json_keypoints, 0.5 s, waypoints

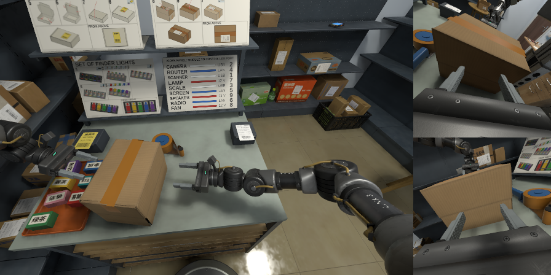R 463 106 122, 13 99 -9, 99 -13 -3, 79. L 466 441 173, -8 -90 -42, -98 1 17, 77. Base. Head 0 47. Camera 131 0 695, 68 0 -73, 0 -100 0
{"right": {"points": [447.9, -12.5, 133.5, 414.5, 112.5, 123.8, 512.3, 99.4, 120.8]}, "left": {"points": [475.8, 549.5, 223.0, 418.3, 441.3, 181.0, 514.3, 440.8, 164.2]}, "base": [0.0, 0.0, 0.000], "head": [-0.002, 0.819]}

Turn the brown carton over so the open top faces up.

{"right": {"points": [430.0, 53.4, 121.2, 389.4, 176.6, 121.2, 487.9, 169.5, 121.1]}, "left": {"points": [463.5, 530.4, 165.4, 405.3, 421.7, 123.9, 505.5, 414.8, 123.3]}, "base": [-0.1, 0.0, 0.000]}
